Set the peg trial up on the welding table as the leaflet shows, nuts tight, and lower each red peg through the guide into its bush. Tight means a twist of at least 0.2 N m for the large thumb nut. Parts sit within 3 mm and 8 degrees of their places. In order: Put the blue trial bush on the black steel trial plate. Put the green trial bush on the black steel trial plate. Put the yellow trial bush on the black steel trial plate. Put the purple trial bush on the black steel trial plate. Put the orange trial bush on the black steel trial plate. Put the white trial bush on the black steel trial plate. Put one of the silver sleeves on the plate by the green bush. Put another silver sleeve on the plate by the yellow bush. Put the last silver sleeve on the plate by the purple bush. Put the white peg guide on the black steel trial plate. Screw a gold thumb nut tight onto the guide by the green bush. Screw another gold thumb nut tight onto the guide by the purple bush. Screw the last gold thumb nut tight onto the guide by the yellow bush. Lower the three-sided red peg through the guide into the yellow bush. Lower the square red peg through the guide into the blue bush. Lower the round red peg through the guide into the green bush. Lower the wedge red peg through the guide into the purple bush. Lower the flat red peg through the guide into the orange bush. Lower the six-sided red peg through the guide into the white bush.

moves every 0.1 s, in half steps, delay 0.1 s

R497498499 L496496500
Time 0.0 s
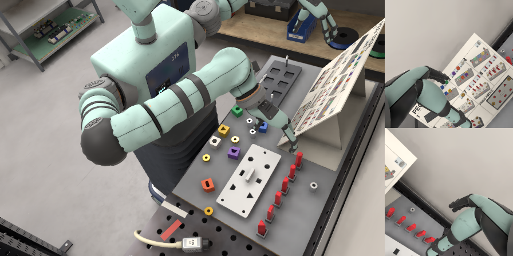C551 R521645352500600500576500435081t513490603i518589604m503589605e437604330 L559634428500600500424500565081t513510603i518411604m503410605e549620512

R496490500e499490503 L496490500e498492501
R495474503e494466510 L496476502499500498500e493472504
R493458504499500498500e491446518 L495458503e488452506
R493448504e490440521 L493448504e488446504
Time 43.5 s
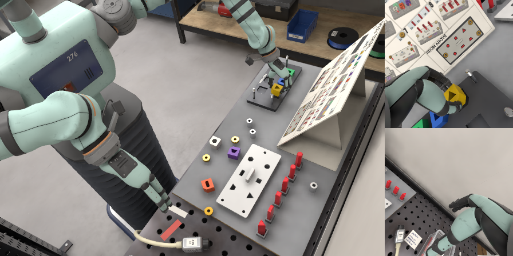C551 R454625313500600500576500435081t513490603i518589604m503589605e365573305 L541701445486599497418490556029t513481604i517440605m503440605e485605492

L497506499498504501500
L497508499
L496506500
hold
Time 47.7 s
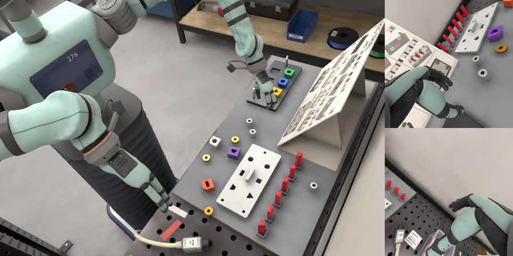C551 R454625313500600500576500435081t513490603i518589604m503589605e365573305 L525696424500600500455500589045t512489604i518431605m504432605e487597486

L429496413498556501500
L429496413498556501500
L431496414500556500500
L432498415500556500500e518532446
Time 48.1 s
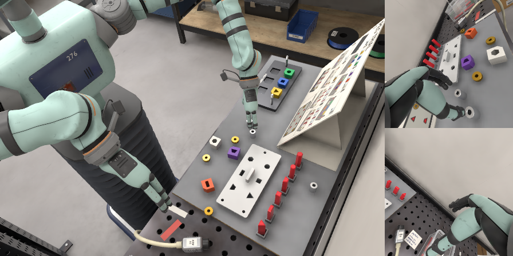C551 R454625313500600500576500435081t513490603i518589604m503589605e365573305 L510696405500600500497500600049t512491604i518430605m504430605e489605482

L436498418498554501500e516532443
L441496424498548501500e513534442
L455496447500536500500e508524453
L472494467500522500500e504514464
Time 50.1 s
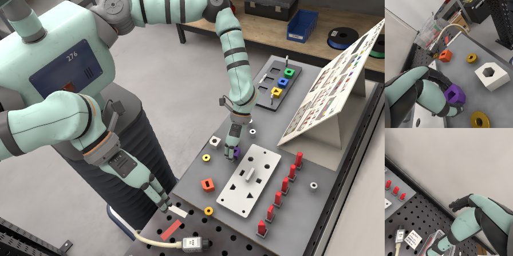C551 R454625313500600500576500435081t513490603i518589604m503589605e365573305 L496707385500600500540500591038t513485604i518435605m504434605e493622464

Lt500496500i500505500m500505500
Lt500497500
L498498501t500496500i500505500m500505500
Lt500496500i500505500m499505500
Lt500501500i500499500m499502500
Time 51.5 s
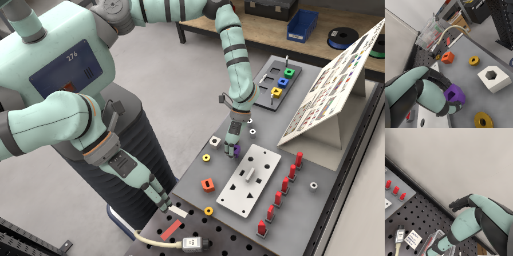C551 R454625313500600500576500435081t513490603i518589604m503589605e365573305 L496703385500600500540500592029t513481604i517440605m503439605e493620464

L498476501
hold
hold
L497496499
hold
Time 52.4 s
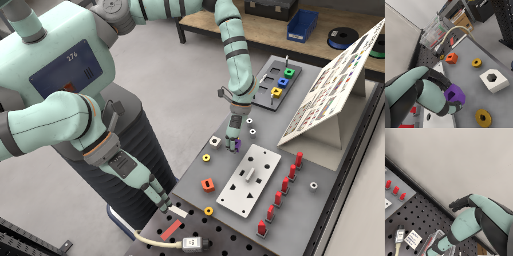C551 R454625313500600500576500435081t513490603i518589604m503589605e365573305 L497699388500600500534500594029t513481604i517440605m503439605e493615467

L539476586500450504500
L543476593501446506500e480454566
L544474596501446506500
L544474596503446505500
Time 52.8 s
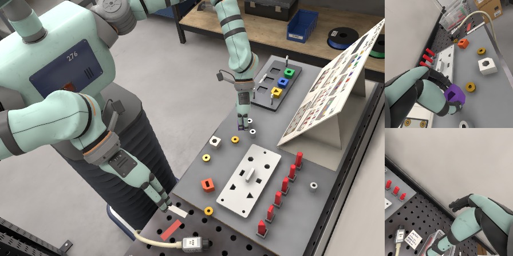C551 R454625313500600500576500435081t513490603i518589604m503589605e365573305 L507694408495600499496501600029t513481604i517440605m503439605e490606482

L544474595503444505500
L543474593504444507500
L544474595505446506500
L544474596505446506500
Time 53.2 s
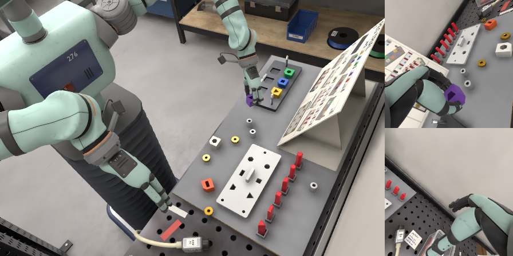C551 R454625313500600500576500435081t513490603i518589604m503589605e365573305 L517689429491600498455497589029t513481604i517440605m503439605e482597495

L543478593505448506500
L543482588507450505500
L534498572506458504500t500484496i500511498
L522522547504472503500
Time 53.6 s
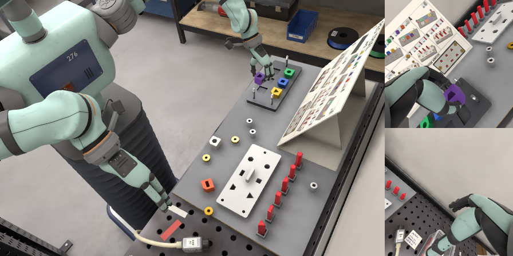C551 R454625313500600500576500435081t513490603i518589604m503589605e365573305 L526686449487599497424492565029t513481604i517440605m503439605e475593504

L513544525503486501500e518520486
L505558509e525528478
L498554501e525528478
L497536499e516522487
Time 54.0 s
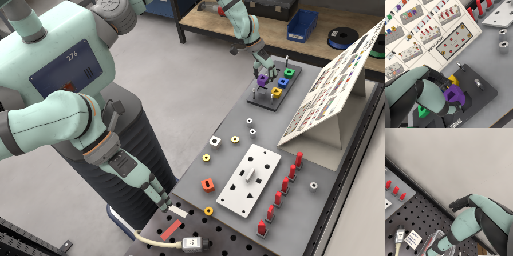C551 R454625313500600500576500435081t513490603i518589604m503589605e365573305 L529697454486599497419490557029t512481604i517440605m503439605e478596502

L496518502
L496504502
hold
hold
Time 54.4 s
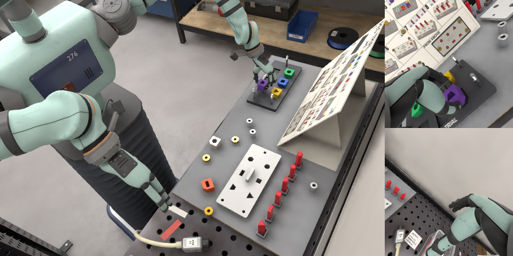C551 R454625313500600500576500435081t513490603i518589604m503589605e365573304 L529701454486599497419490557029t512481604i517440605m503439605e480600500

hold
hold
Le495512512
Le492516515
Le495516512
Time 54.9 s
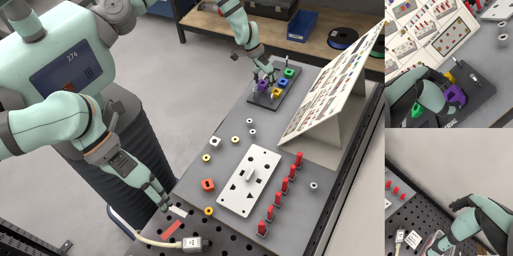C551 R454625313500600500576500435081t513490603i518589604m503589605e365573304 L529701454486599498419490557029t512481604i517440605m503439605e479601501

Le492518515
Le495518512
L497500499498498501500
L498504496496494502500e501516502
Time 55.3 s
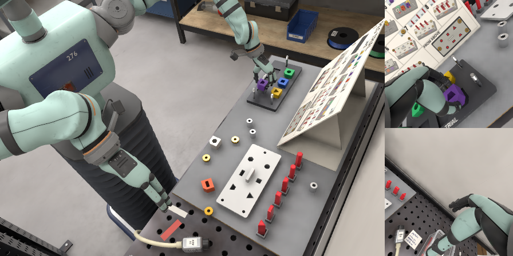C551 R454625313500600500576500435081t513490603i518589604m503589605e365573305 L529701454486599497418490557029t512481604i517440605m503439605e477604504

L497506495496494502500
L496508497
L497504499498500501500
L498502501
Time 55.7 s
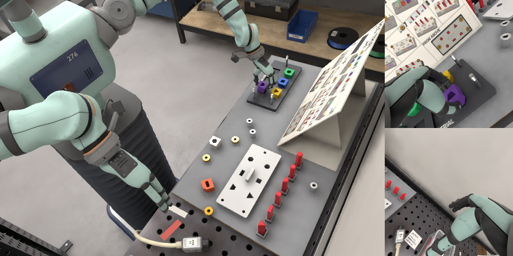C551 R454625313500600500576500435081t513490603i518589604m503589605e365573305 L529703453485599495417490555029t512481604i517440605m503439605e478606504

Lt502484496m501505499
L500496500
L501498502503500496500
L496502502504500489500
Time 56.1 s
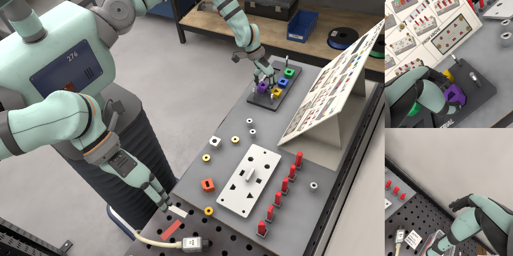C551 R454625313500600500576500435081t513490603i518589604m503589605e365573305 L529704454485599495417490555029t512481604i518440605m504439605e478607504

L492504497503500483500
L490504498503500483500
L493502499502500486500
L495500498500500491500
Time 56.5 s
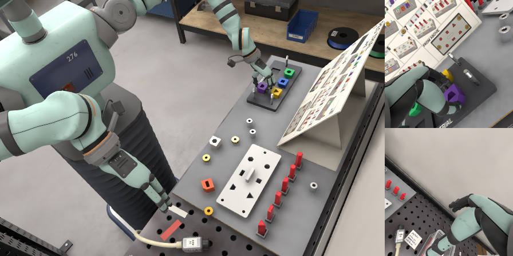C551 R454625313500600500576500435081t513490603i518589604m503589605e365573305 L529705453496600497416498555029t512481604i518440605m504439605e476609506

L495500498
hold
L497498499
hold
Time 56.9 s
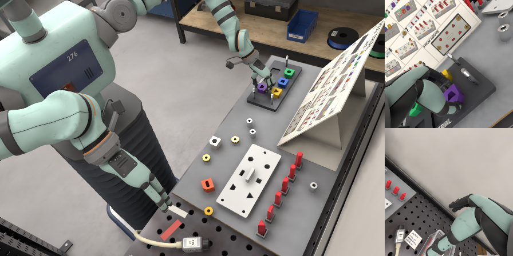C551 R454625313500600500576500435081t513490603i518589604m503589605e365573305 L528706453498600497416500555029t512481604i518440605m504439605e475610507

hold
Lt502487497i500509498m500504499
Lt501495499i500503499m500502499
Lt500501500i500499500m500499500
Lt500501500
Lt500501500i500498500m500498500
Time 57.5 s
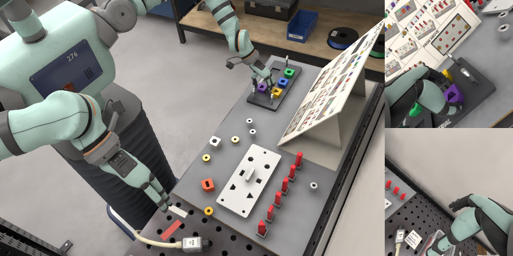C551 R454625313500600500576500435081t513490603i518589604m503589605e365573305 L528706453498600497416500555032t512483604i518439605m504438605e475611507

Lt500502500i500498500m500497500
Lt500503500i500496500m500496500
Li500497500m500496500
Lm500496500
Lm500495501
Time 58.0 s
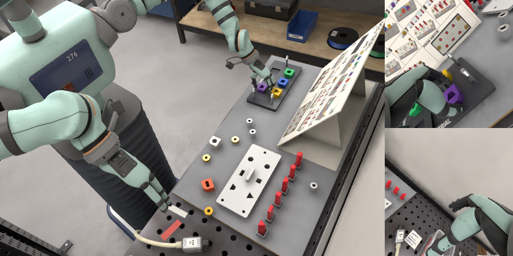C551 R454625313500600500576500435081t513490603i518589604m503589605e365573305 L528706453498600497416500555038t512486604i518435605m504436605e475611507

hold
L497498499
L496496500m500495500
L496488500
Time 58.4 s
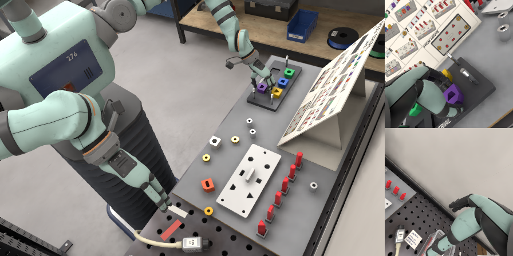C551 R454625313500600500576500435081t513490603i518589604m503589605e365573305 L528706453498600497416500555039t512486604i518435605m504435605e475611508

L496476500
L494456496m500499500
L491440491500498500500m500503500
L480446474500494500500
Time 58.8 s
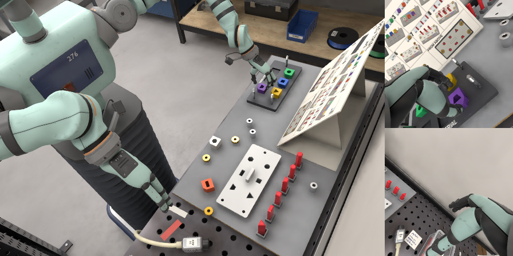C551 R454625313500600500576500435081t513490603i518589604m503589605e365573305 L528699453498600497416500555041t512486604i518435605m504431605e474606508

L470462455502488499500m499503500e504486494
L459480433502484499500
L451494417500480500500
L449500414500478500500
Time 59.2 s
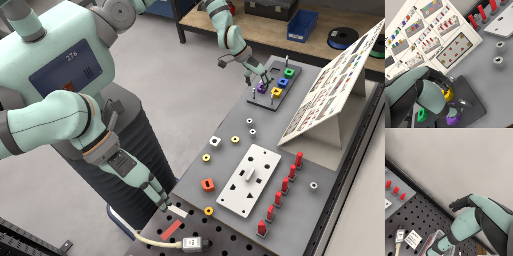C551 R454625313500600500576500435081t513490603i518589604m503589605e365573305 L521693441499600498411500546039t512487604i518435605m503434605e475603507

L448500412500478500500
L448500410502480499500
L446500411503480501500t500503500i500498500m500498500
L447500413502478499500t500505500i500495500m500495500e536562421
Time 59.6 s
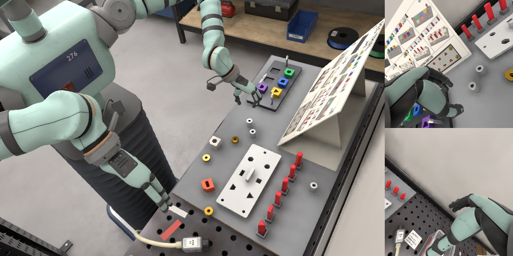C551 R454625313500600500576500435081t513490603i518589604m503589605e365573305 L510693421499600498405499530039t512487604i518435605m503435605e482615498

L448500412502478499500e533560409
L448500412502478499500e526560401
L448502412502478499500e518556394
L447502413502480499500e508550388
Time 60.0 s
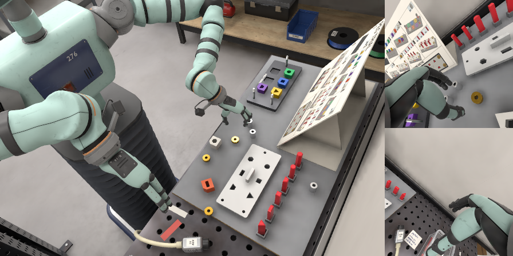C551 R454625313500600500576500435081t513490603i518589604m503589605e365573305 L499694402499600499401499513048t512491604i518430605m503430605e489629479

L447500413502480499500e500542386
L447500413501478497500e492534383
L448500414501478497500
L455498424500482500500
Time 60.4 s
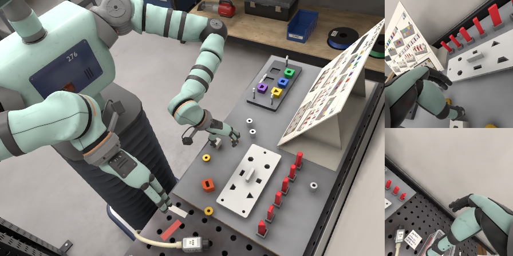C551 R454625313500600500576500435081t513490603i518589604m503589605e365573305 L487695382500600500400500497049t512491604i518430605m503430605e489638454

L460498435499486498500e462548425
L461498437499486498500e406638447
L463500436499484498500e356668445
L463504440499480498500e343622429
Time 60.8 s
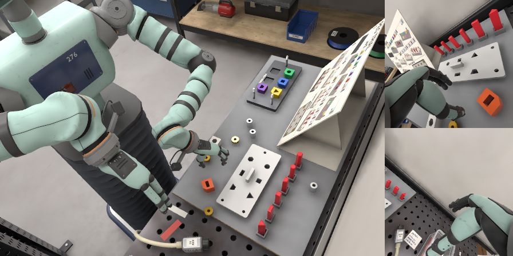C551 R454625313500600500576500435081t513490603i518589604m503589605e365573305 L479695365499600500401499485049t512491604i518430605m503430605e478653436

L466504455501484497500e381560437
L474502471501490497500e437518460
L488498486e477502480
hold
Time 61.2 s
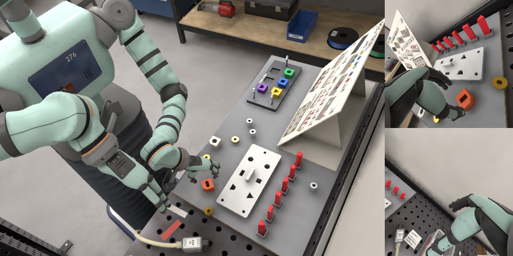C551 R454625312500600500576500435081t513490603i518589604m503589605e365573305 L472696355499600501403499475049t512491604i518430605m503430605e452670423

hold
hold
hold
hold
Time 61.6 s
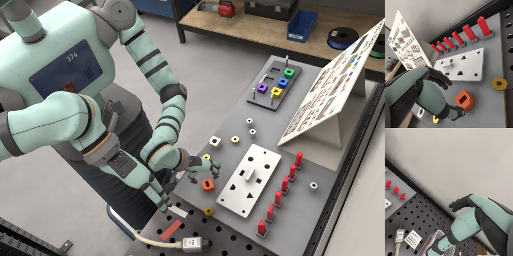C551 R454625313500600500576500435081t513490603i518589604m503589605e365573305 L473696356500600500403500475049t512491604i518430605m503430605e451671422

L499498503
L500498504
hold
hold
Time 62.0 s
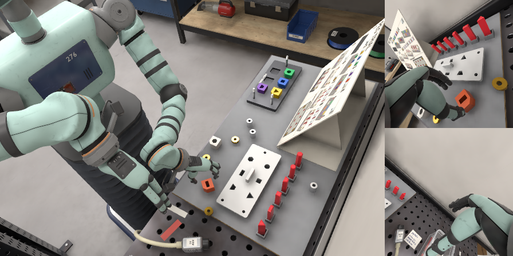C551 R454625312500600500576500435081t513490603i518589604m503589605e365573305 L473696356500600500403500475049t512491604i518430605m503430605e451671422

hold
hold
L499504503
L500512504500498500500
L502520504e506500504
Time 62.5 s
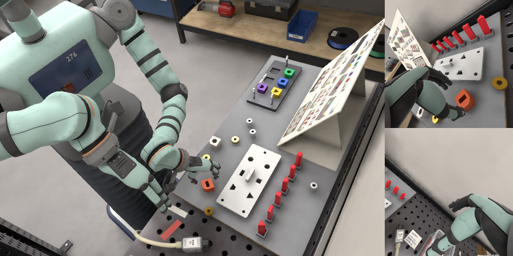C551 R454625312500600500576500435081t513490603i518589604m503589605e365573305 L473698356500600500403500475049t512491604i518430605m503430605e451670423

L504528503e509498504
L501532502e516494505
L499528503t501496500i500503500m500503500e515492503
L499520503i500502500m500501500e511494504
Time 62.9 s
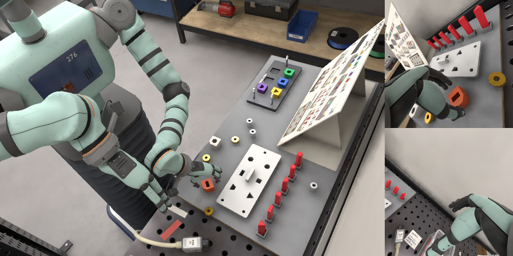C551 R454625313500600500576500435081t513490603i518589604m503589605e365573305 L473705356500600501403500474049t512491604i518430605m503430605e453670424

L499512503t501491500i500505500m500502500e507494501
L499504503t500499500i500501500m501500500e504496500
Lt500494500i500504500m500503500e504498498
Lt500502500i500501500
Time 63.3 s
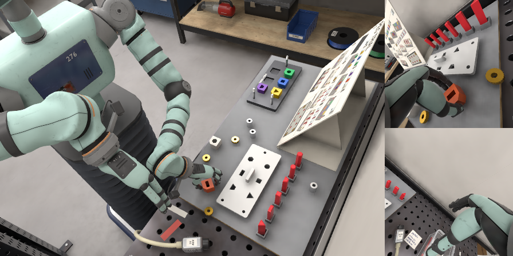C551 R454625313500600500576500435081t513490603i518589604m503589605e365573305 L473707356500600501403500474041t513486604i518434605m504431605e455669424

Lt500499500i500503500
Lt500496500i500505500m500505500
Lt500496500i500505500
Lt500496500i500505500m500505500
Lt500501500i500501500m500505500
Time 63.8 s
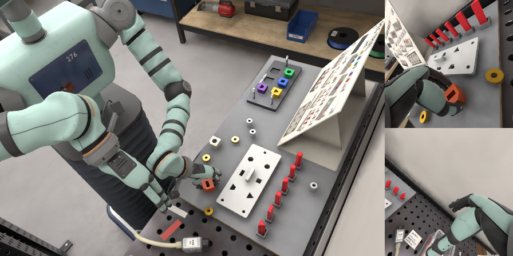C551 R454625313500600500576500435081t513490603i518589604m503589605e365573305 L473707356500600500403500474033t513483605i518438606m503437605e455670424

Lm500505500
Lt500495499i500504499m500500499
Lt501487497i500508498m500501499
Lt501481496i500511498m500502499
